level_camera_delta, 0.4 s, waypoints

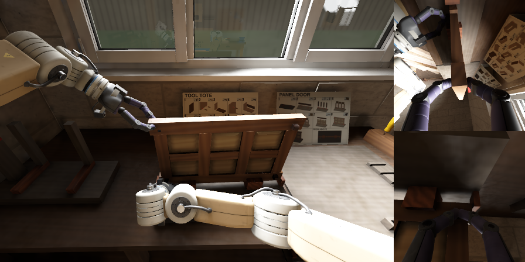R -113 510 392, -4 67 75, -100 0 -6, 0, tips 0 -6 146, 0 4 144. L -135 259 425, 71 70 11, -7 -8 99, 19, tips 0 18 145, 0 -18 145. Base. Head -12 34. Camera 608, 0 56 83, 100 0 0

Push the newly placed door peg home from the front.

R501501506501501500500t500513492i500485492 L500504501501500501486t500493498i500509498 B500500501
